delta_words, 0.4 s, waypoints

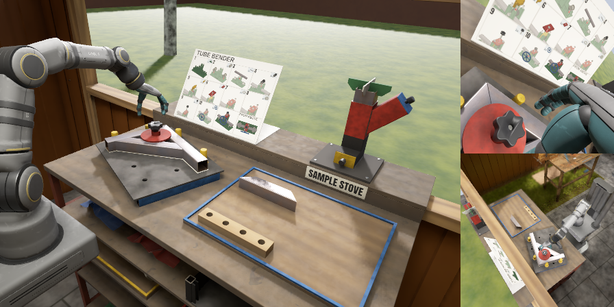R -259 428 1055, -6 100 2, 90 5 43, 70, tips 12 -2 104, 18 81 106, 4 81 105. Base. Camera 604, 2 48 88, 100 -4 0

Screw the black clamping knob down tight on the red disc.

R left 25 up 55 near 56 tipaway 14 ccw 1 tipright 6t499500500i501501500m500500500 B500499500
